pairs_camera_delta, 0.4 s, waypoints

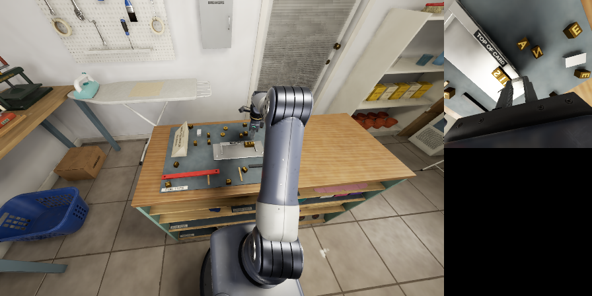R 174 -75 840, 0 66 75, 27 -73 63, 23. Base. Head -6 49. Camera 655, 0 -66 -75

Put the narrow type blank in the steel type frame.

position x=-53 y=+26 z=-28 rotation rx=-0.4 ry=-13.1 rz=-14.1 grip=-12 | base forward=+0 left=+0 turn_left=+0.0
